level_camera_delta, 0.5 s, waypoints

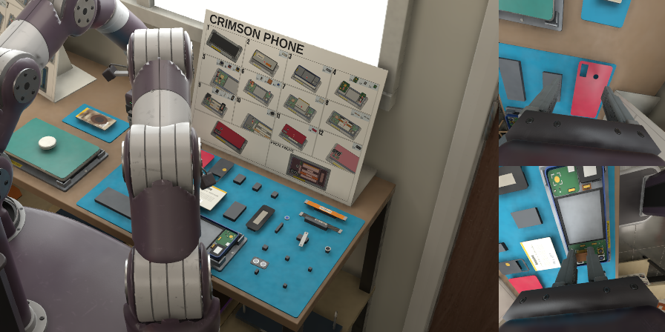R -132 1022 997, 0 100 0, -54 0 -84, 22. L -202 999 1207, 0 100 0, 54 0 84, 78. Base. Camera 1066, 1 67 74, 100 -1 0

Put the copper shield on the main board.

R500506500500500500495 L500500500
